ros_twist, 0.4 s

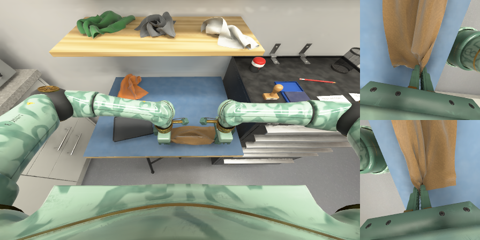R 349 -177 840, -8 0 -100, 100 1 -8, 6. L 347 61 840, -8 0 -100, -100 0 8, 5. Base. Head 0 58. Camera 127 0 1382, 53 0 -85, 0 -100 0

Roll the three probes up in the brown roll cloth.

right_twist: {linear: {x: 0.008, y: 0.001, z: 0.001}, angular: {x: 0.00, y: 0.33, z: 0.00}}
right_gripper: {position: 0.007}
left_twist: {linear: {x: 0.007, y: -0.001, z: 0.001}, angular: {x: 0.01, y: 0.33, z: 0.00}}
left_gripper: {position: 0.000}
cmd_vel: {linear: {x: 0.000, y: 0.000}, angular: {z: 0.000}}
head: {pan: 0.00, tilt: 0.00}
